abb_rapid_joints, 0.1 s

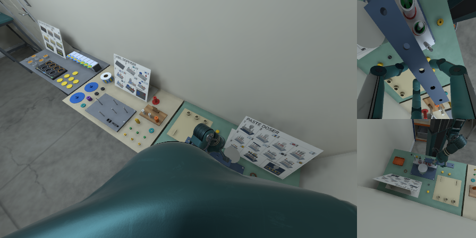R joints 35 -5 135 -36 -106 -135, 256 -200 227, 0 1 -100, 14 99 1, 48, tips 0 -28 151, 34 20 153, -25 15 151. Torso joints 833. Base. Camera 95 -8 902, 49 -6 -87, -12 -99 0
MoveAbsJ [35.2,-5.1,135.2,-36.1,-105.7,-135.1], vmax, fine, tool0;
g_MoveTo 48.2;
Set_thumb [0.0,-28.3,151.4];
Set_index [34.3,19.8,152.7];
Set_middle [-25.4,14.6,151.1];
Set_torso [832.7];
Set_base [0.0,0.0,0.0];

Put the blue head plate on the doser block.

MoveAbsJ [47.0,-4.5,139.4,-30.9,-104.3,-145.7], vmax, fine, tool0;
g_MoveTo 33.4;
Set_thumb [1.0,-23.3,150.4];
Set_index [21.3,10.8,148.7];
Set_middle [-19.3,15.6,150.1];
